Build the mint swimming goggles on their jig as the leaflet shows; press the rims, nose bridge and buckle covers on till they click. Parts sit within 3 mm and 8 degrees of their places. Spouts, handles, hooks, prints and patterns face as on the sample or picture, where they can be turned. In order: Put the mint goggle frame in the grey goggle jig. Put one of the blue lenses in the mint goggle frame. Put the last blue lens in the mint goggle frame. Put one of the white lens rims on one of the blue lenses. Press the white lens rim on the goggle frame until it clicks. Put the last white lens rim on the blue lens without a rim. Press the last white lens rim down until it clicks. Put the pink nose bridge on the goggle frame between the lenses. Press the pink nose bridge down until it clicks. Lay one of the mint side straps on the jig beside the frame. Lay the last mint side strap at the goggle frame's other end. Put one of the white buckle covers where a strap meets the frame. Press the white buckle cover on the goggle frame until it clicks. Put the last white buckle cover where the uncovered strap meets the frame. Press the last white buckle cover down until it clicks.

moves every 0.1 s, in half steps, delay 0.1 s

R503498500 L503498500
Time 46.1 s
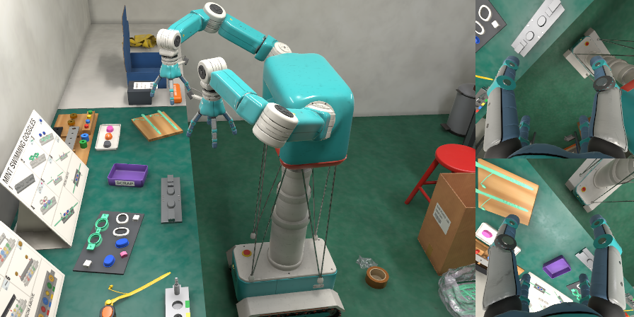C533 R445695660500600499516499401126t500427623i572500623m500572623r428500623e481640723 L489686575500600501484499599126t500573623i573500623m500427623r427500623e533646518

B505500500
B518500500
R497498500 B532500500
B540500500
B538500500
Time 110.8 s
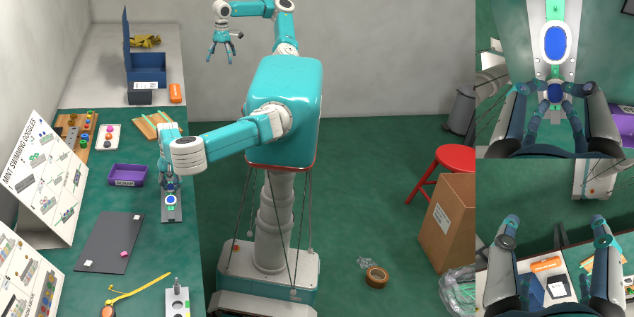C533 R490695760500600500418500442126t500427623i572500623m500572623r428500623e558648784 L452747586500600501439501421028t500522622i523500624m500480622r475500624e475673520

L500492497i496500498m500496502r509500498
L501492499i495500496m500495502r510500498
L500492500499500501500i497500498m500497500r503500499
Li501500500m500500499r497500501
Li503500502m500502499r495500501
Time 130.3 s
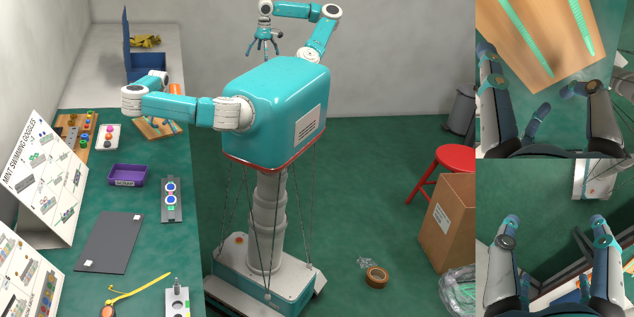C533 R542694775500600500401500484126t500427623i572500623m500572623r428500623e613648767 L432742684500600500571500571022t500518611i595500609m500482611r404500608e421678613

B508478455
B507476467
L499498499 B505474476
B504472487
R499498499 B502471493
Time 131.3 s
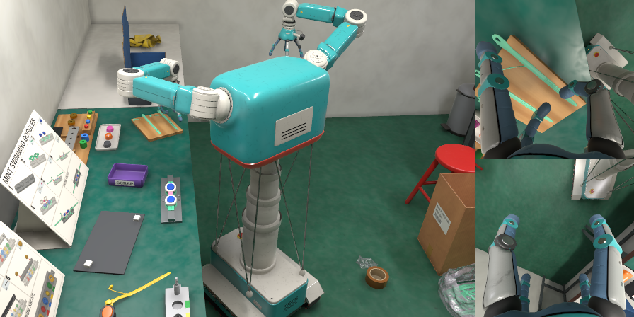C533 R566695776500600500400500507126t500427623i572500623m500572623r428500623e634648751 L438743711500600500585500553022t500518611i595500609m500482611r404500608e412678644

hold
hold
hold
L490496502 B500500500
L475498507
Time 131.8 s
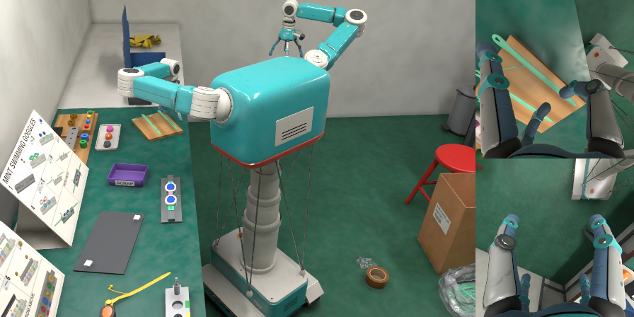C533 R566694776500600500400500507126t500427623i572500623m500572623r428500623e634648751 L438743711500600500585500553022t500518611i595500609m500482611r404500608e412678644

L453498516
R506496497 L434496521
R507496495 L418494528
L409500531
L412510528
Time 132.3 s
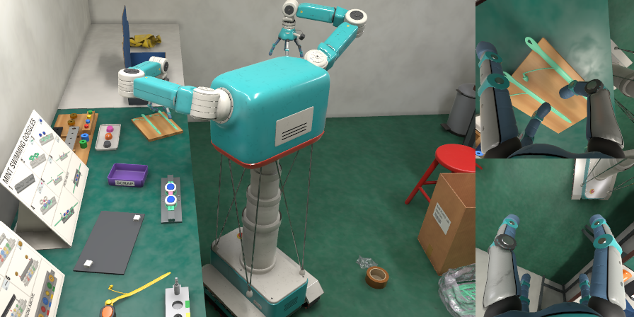C533 R566694776500600500400500507126t500427623i572500623m500572623r428500623e634648751 L424742716500600500585500553022t500518611i595500609m500482611r404500608e412679645

L425518523
L450522513500502503500
R499498499 L473522505
R497498500 L489514500
L496502499500498500500
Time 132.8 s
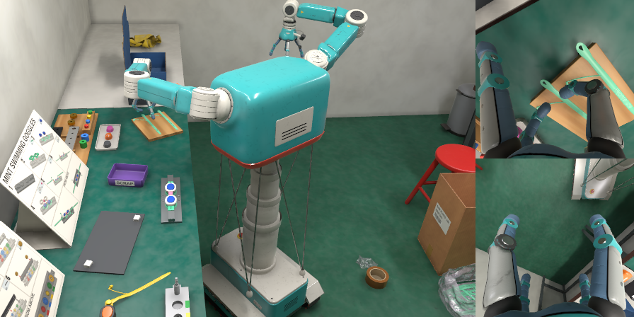C533 R566694776500600500400500507126t500427623i572500623m500572623r428500623e634648751 L407748722500600500585500552022t500518611i595500609m500482611r404500608e416683651

hold
hold
hold
hold
L501504496
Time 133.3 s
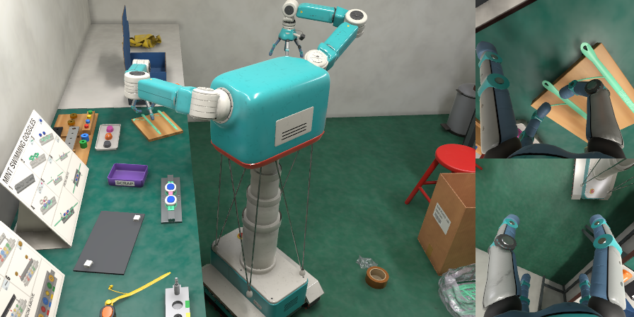C533 R566694776500600500400500507126t500427623i572500623m500572623r428500623e634648751 L407748722500600500585500553022t500518611i595500609m500482611r404500608e416683651

L501514496501498501500
L501524496
L500526497500498500500
L501520499
L501510499
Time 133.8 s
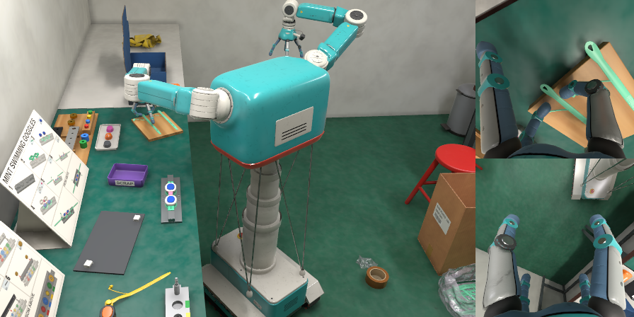C533 R566694776500600500400500507126t500427623i572500623m500572623r428500623e634648751 L407753721500600500584500554022t500518611i595500609m500482611r404500608e416686650

hold
hold
hold
Lt500495500i501500499m500505500
L501498499
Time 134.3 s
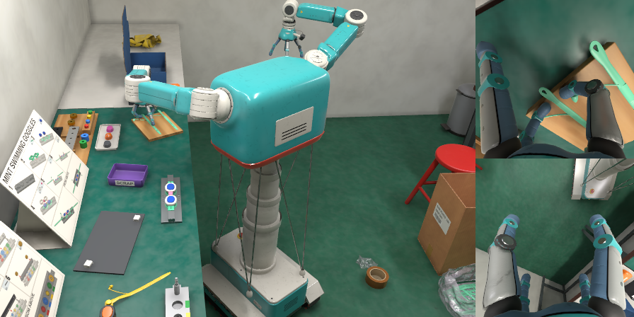C533 R566694776500600500400500507126t500427623i572500623m500572623r428500623e634648751 L407755721500600500584500554022t500518611i595500609m500482611r404500608e416686651

Lm500505500
Lt500496500m500505500
Lt500496500m500505500
Lt500496500m500505500
Lt500496500m500505500
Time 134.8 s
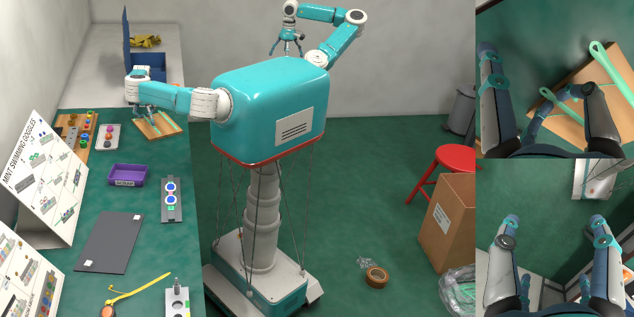C533 R566694776500600500400500507126t500427623i572500623m500572623r428500623e634648751 L407755721500600500584500554008t500511611i595500610m500489611r404500608e416686651

Lt500500499m500502499
Lt500497497i499500500m500505496r503500503
Li497500503m500506495r505500504
Lt500496497i495500504r505500504
Li496500503r505500504
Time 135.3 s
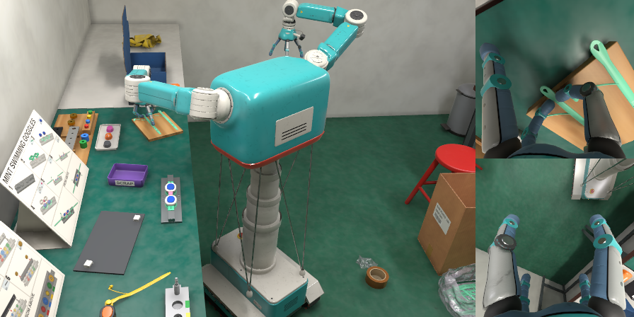C533 R566695776500600500400500507126t500427623i572500623m500572623r428500623e634648751 L407755721500600500584500554007t500511611i593500612m500491611r405500610e416686651

Li496500503r505500504
Li496500503
hold
hold
Li501500499r497500497
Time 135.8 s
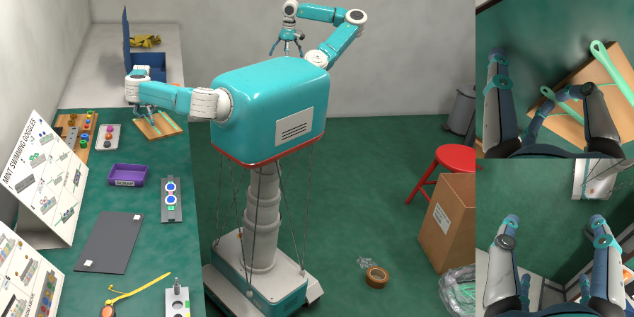C533 R566694776500600500400500507126t500427623i572500623m500572623r428500623e634648751 L407755721500600500584500554007t500511611i587500616m500491611r406500610e416686651

hold
Lr497500497
Lr499500499
Li501500499r500500501
Li502500499
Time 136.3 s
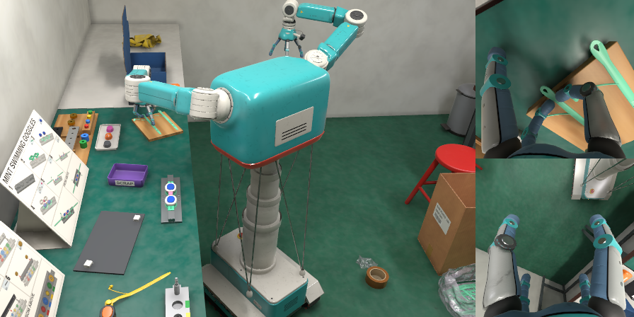C533 R566694776500600500400500507126t500427623i572500623m500572623r428500623e634648751 L407755721500600500584500554007t500511611i588500615m500490611r403500608e416686651

Li502500498r499500500
hold
hold
L500486500i503500497
L501470499500498500500i504500497
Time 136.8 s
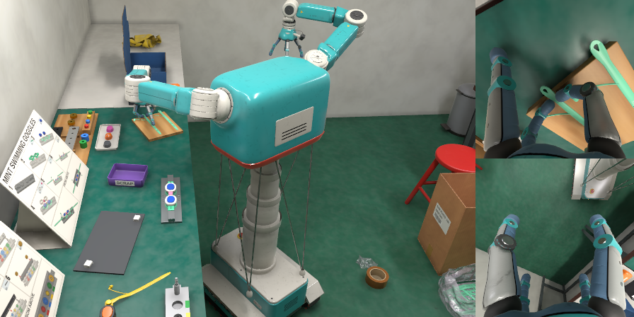C533 R566694776500600500400500507126t500427623i572500623m500572623r428500623e634648751 L407754721500600500584500554007t500511611i587500616m500490611r403500607e416686651

L503446497501488501500i504500497
L503432494501476501500
L502430491501458501500i503500497
L504438487501444501500
L506444484503438503500
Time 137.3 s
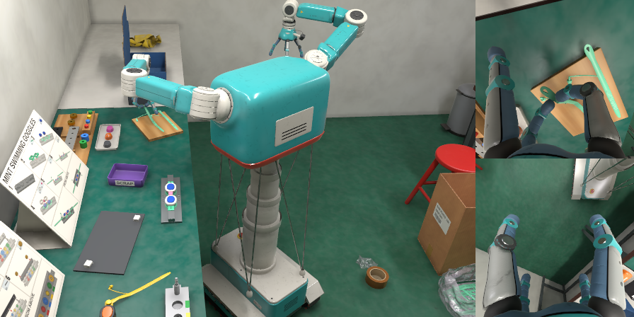C533 R566694776500600500400500507126t500427623i572500623m500572623r428500623e634648751 L407740720499600501569500572007t500511611i588500615m500491611r402500607e414679648

L506450481503436503500
L505452483503436503500
L505454483501434501500
L506456484500434503500
L508456483500436503500
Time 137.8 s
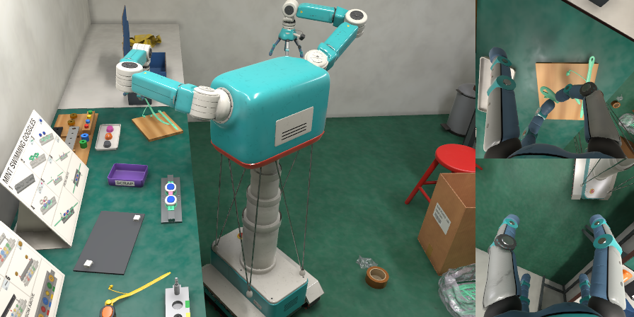C533 R566694776500600500400500507126t500427623i572500623m500572623r428500623e634648751 L408728715496600501517500599007t500511611i588500616m500491611r402500607e411672643

L506458481502436504500
L506460481500436503500
L508462480500434503500
L508462477500434503500
L509466473499436504500
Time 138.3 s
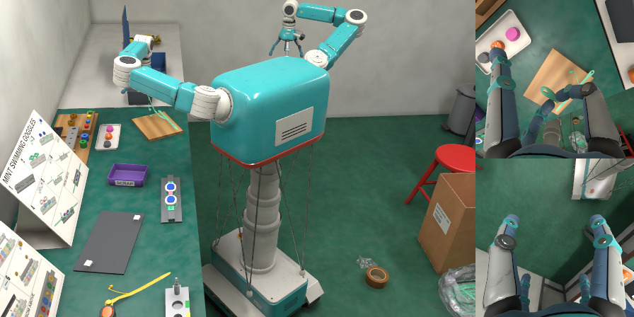C533 R566695776500600500400500507126t500427623i572500623m500572623r428500623e634648751 L410717711494600498458499591007t500511611i588500616m500491611r402500607e410665640

L510470468497436503500e498474482
L511472467499436501500
L513474463499434501500
L514478458499434501500
L514482456497436500500
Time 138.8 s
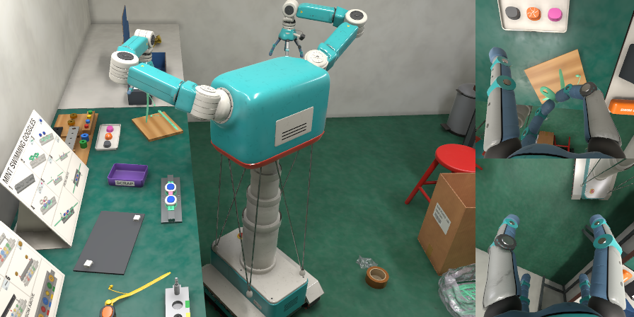C533 R566695776500600500400500507126t500427623i572500623m500572623r428500623e634648751 L412711703495600493418500557007t500511611i588500616m500491611r402500607e409659634

L514488453497436500500
L515492448497436500500
L516494444497444500500
L517496443497454500500
L514498453499472501500
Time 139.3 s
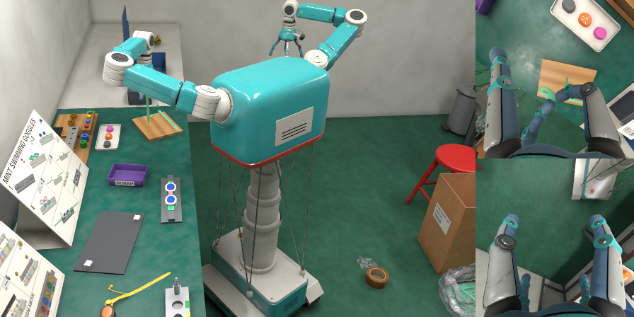C533 R566694776500600500400500507126t500427623i572500623m500572623r428500623e634648751 L417708688500599488400500499007t500511611i587500616m500491611r402500607e407656624

L511498467500490500500
L508496483
hold
hold
L500498500
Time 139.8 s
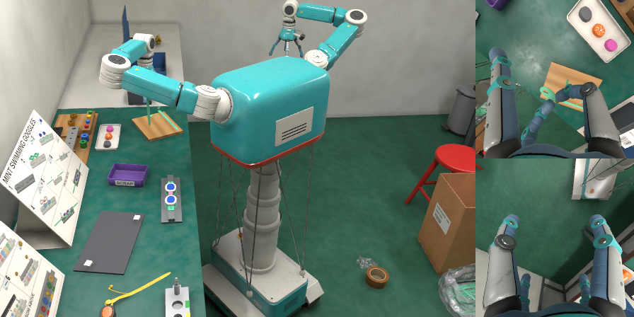C533 R566694776500600500400500507126t500427623i572500623m500572623r428500623e634648751 L419708682501599488400500490007t500511611i587500616m500491611r402500607e406655617

B499500500
B492500502
B478500504
B463500506
B452501506
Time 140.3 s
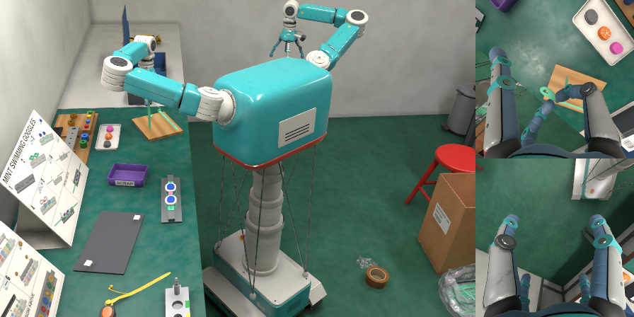C533 R568695772500600499400500506126t500427623i572500623m500572623r428500623e636648749 L422709677502599488401500489007t500511611i587500616m500491611r402500607e409656612

B446501509
B445500512
B448500513
B455501511
B468502509
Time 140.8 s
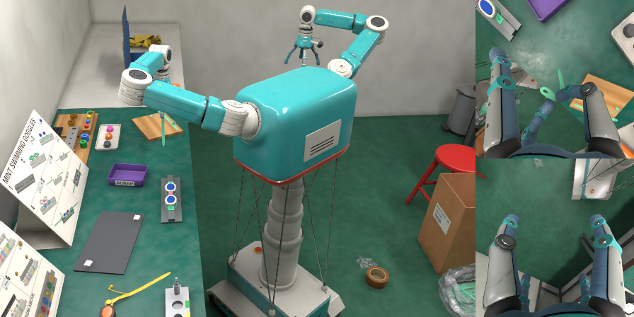C533 R582694753500600500400500503126t500427623i572500623m500572623r428500623e651648731 L438708654501599488401500487007t500511611i587500616m500491611r402500607e428656588

B484502507
hold
hold
L500498500
hold
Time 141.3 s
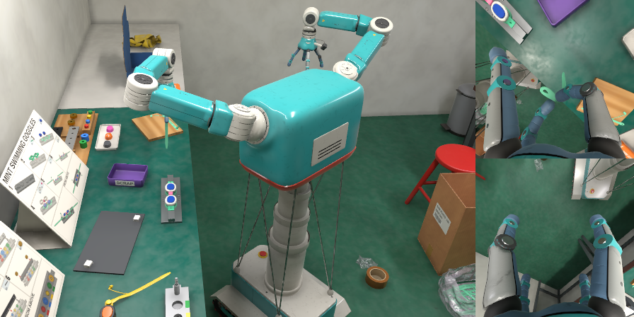C533 R585695747500600500400500502126t500427623i572500623m500572623r428500623e655648726 L443709646502599488401500485007t500511611i587500616m500491611r402500607e434656580

hold
hold
hold
hold
L499496486 B500500500
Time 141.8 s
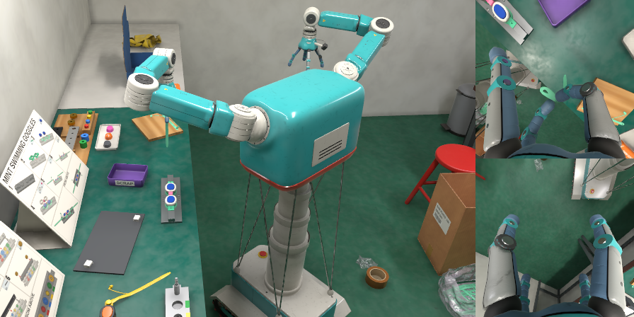C533 R586695747500600500400500502126t500427623i572500623m500572623r428500623e655648726 L443708646502599488401500485007t500511611i587500616m500491611r402500607e434656580

L496498472
L494506454
L492516449
L498528485
L505536527
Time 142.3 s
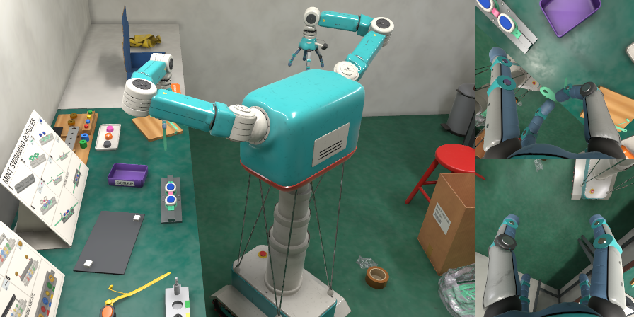C533 R586694747500600500400500502126t500427623i572500623m500572623r428500623e655648726 L442711637501599488401500485007t500511611i587500616m500491611r402500607e434656572

L512538538
L512538522
L511538488
L511536461
L510538444
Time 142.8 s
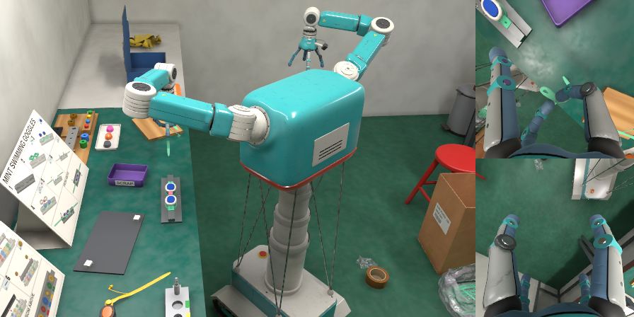C533 R586694747500600500400500502126t500427623i572500623m500572623r428500623e655648726 L444722641502599488401500485007t500511611i587500616m500491611r402500607e433661577

L511544434
L514552423
L515556416
L513558412
L513556412
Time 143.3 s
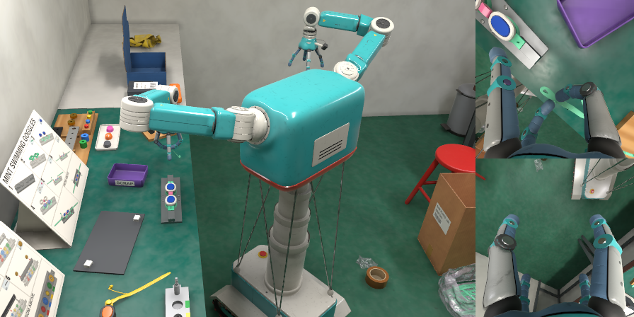C533 R586694747500600500400500502126t500427623i572500623m500572623r428500623e655648726 L447736621501599488401500485007t500511611i587500616m500491611r402500607e433664561

L513552417
L514546423
L510532439
L507520457
L503510479
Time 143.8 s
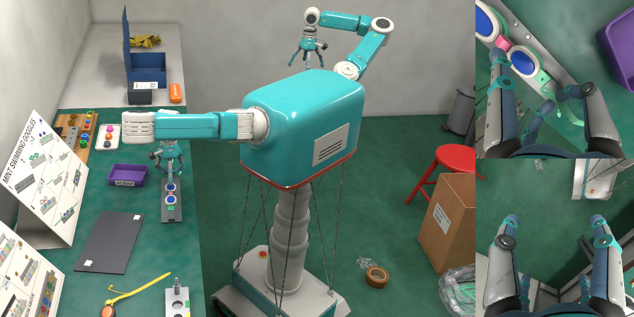C533 R586694747500600500400500502126t500427623i572500623m500572623r428500623e655648726 L450748602501599488401500485007t500511611i587500616m500491611r402500607e438666544

hold
hold
hold
hold
L501504499
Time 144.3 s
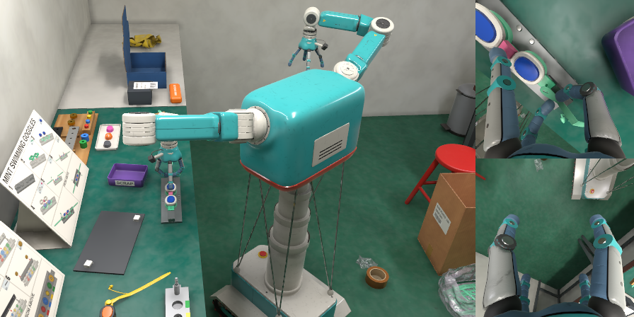C533 R586694747500600500400500502126t500427623i572500623m500572623r428500623e655648726 L450749600501599488401500485007t500511611i587500616m500491611r402500607e439666542

L501512499499498499500
L501516499
L500514500e496504507
L500508500e497500506
Le499498501
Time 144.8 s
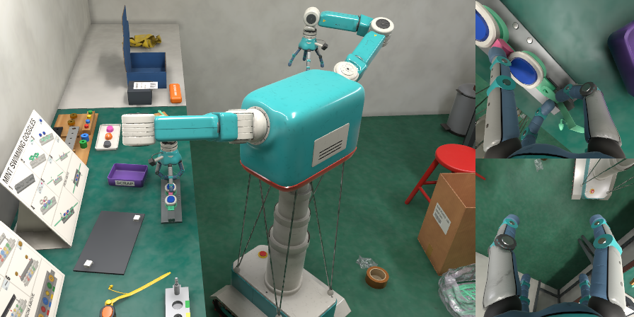C533 R586695747500600500400500502126t500427623i572500623m500572623r428500623e655649726 L450753600502599487401500484007t500511611i589500615m500491611r402500607e438667543

Li503500497
hold
hold
Lt500498499i501500499m500503498
Lt500499500i501500500m500501500
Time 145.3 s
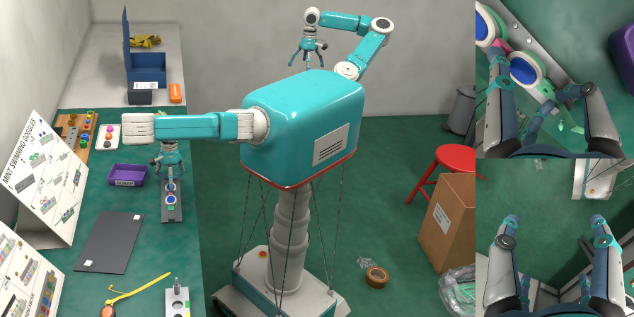C533 R586695747500600500400500502126t500427623i572500623m500572623r428500623e655648726 L450753600502599487401500484007t500511611i589500615m500491611r402500607e438667544

Lt500502500m500498500
Lt500503500m500497500
Lt500505500i499500501m500495500
L501500499t500507500i499500501m500493500
Lt500507500i503500497r501500501
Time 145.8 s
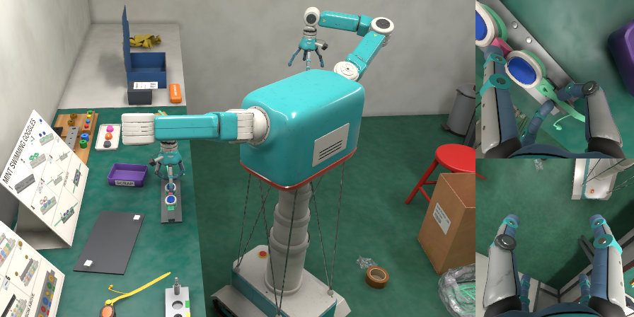C533 R586694747500600500400500502126t500427623i572500623m500572623r428500623e655649726 L450753600502599487401500484013t500514611i590500614m500488611r402500607e438667544

Lt500506500i502500498m500495500
Lt500501500i504500497
Lt500498500i507500493m500499500
L500492497i508500493
L500480497i507500493
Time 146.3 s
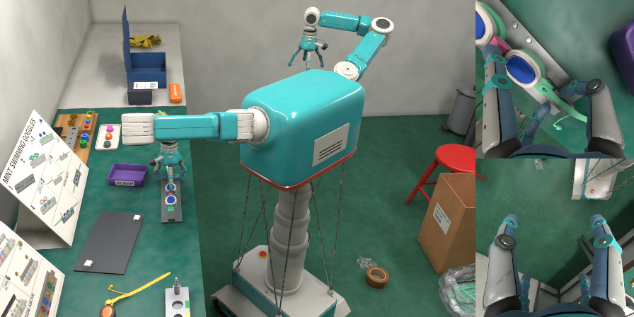C533 R586694747500600500400500502126t500427623i572500623m500572623r428500623e655648726 L451753600502599487401500484023t500519611i593500612m500482611r403500608e438667544

L500460508503506500500i505500495
L500442524503516500500i501500499
L496448543501530501500i501500499
L496470561501550501500
L495490571501562499500
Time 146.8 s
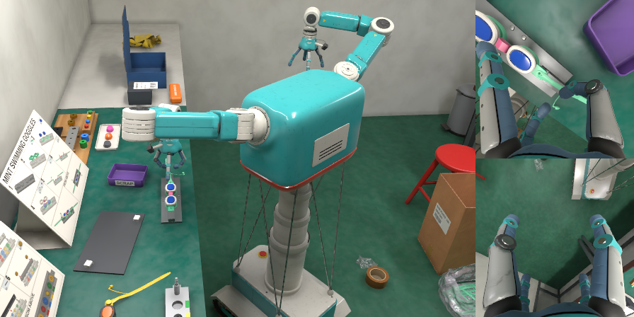C533 R586694747500600500400500502126t500427623i572500623m500572623r428500623e655648726 L450743607500599489400500501022t500518611i595500609m500482611r403500608e438664545

L495498571503564497500
L494498565504564498500e486506560
L497498560503564500500
L495498558503566500500
L494498557504566498500
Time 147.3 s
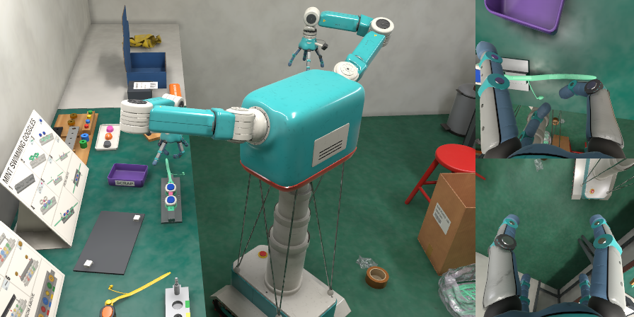C533 R586694747500600500400500502126t500427623i572500623m500572623r428500623e655649726 L449742625495600492418501557022t500518611i595500609m500482611r403500608e433667561

L495498555503566497500
L497498554501564499500
L497498554501564499500
L495498555503566497500
L495496555501566496500
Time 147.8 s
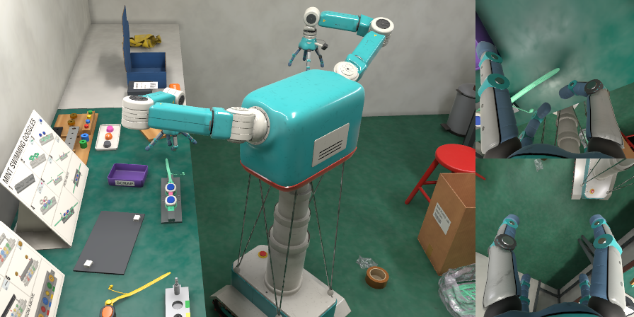C533 R586694747500600500400500502126t500427623i572500623m500572623r428500623e655649726 L447743638494600497459500591022t500518611i595500609m500482611r403500608e431670573

L495496555500566497500
L495498555500564497500e503504547
L495498555500564497500
L495498558500566497500
L496498561500566497500
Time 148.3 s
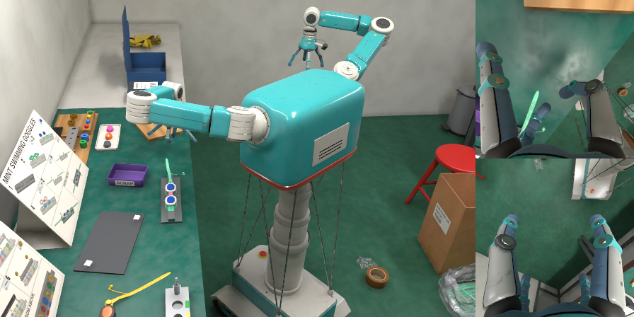C533 R586694747500600500400500502126t500427623i572500623m500572623r428500623e655648726 L446742655497600500524500597022t500518611i595500609m500482611r403500608e432672585

L496498564500566497500
L494496568499566499500
L495496571499560499500
L495496574499554499500
L496498564499538499500
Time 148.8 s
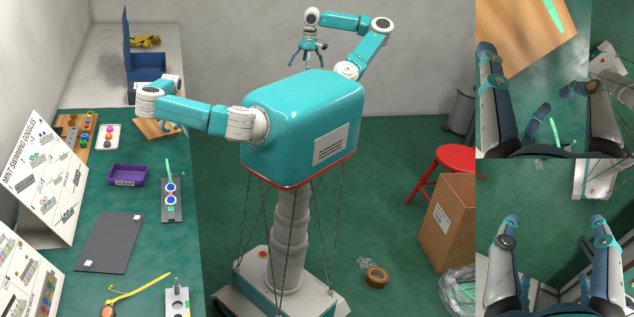C533 R586694747500600500400500502126t500427623i572500623m500572623r428500623e655648726 L444742674500600500574500568022t500518611i595500609m500482611r403500608e436675601

L496498545500518500500
L497498527
L499496510
hold
hold
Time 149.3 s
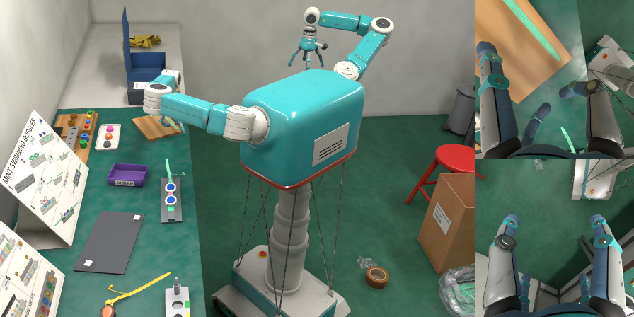C533 R586694747500600500400500502126t500427623i572500623m500572623r428500623e655648726 L443742683500600500582500558022t500518611i595500609m500482611r403500608e441677611

hold
B504500499
B515500497
B529500494
B542500490
B551499486
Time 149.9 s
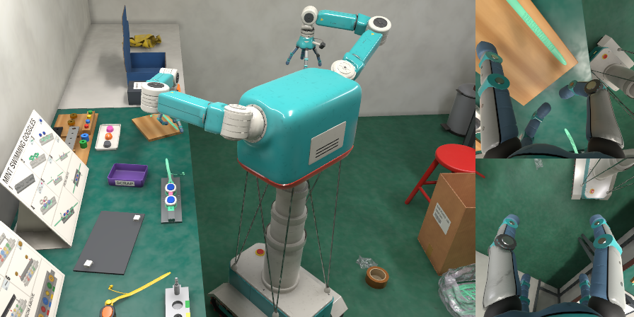C533 R582694751500600500400500502126t500427623i572500623m500572623r428500623e651648731 L439742687500600500582500558022t500518611i595500609m500482611r403500608e436677616

B555499485
B555498488
B550498492
B541497496
B527497501
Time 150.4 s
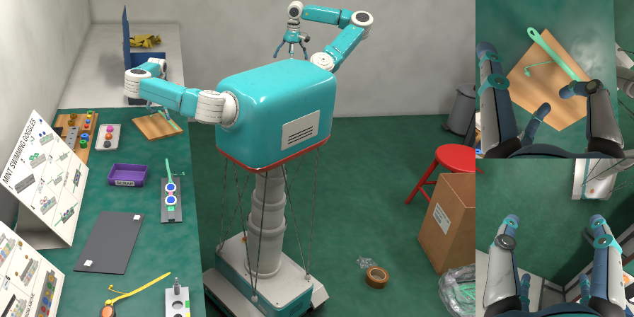C533 R569695771500600500400500507126t500427623i572500623m500572623r428500623e638648746 L424743715500600500585500553022t500518611i595500609m500482611r403500608e417677643

hold
hold
hold
hold
hold
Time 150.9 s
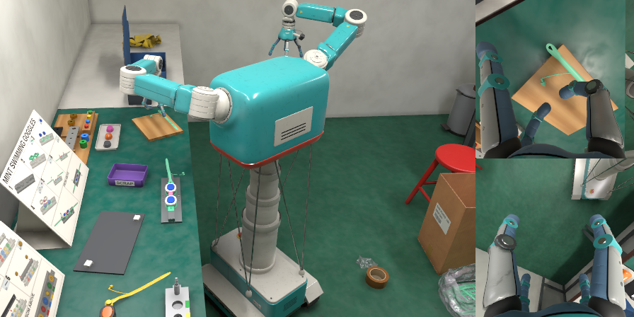C533 R565694776500600500400500507126t500427623i572500623m500572623r428500623e633648751 L420742719500600500585500553022t500518611i595500609m500482611r403500608e413677648

hold
hold
hold
hold
L503498511 B500500500
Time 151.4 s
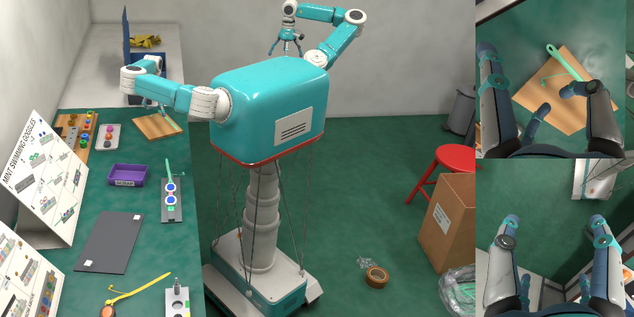C533 R565694776500600500400500507126t500427623i572500623m500572623r428500623e633648751 L420742719500600500585500553022t500518611i595500609m500482611r403500608e413677648

L508498524
L515508543
L518518552
L515524543
L508524527
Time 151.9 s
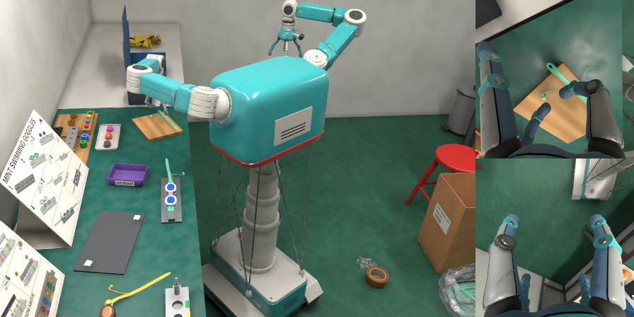C533 R565694776500600500400500507126t500427623i572500623m500572623r428500623e633648752 L422745728501600500585500553022t500518611i595500609m500482611r403500608e419680656

L505514510
L501502501
hold
L501498499
hold
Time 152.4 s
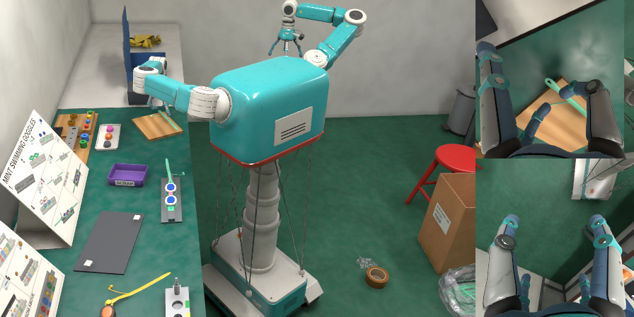C533 R565694776500600500400500507126t500427623i572500623m500572623r428500623e633648751 L423748731500600500585500553022t500518611i595500609m500482611r403500608e422682660

hold
hold
L504504501
L507512504
L507522504
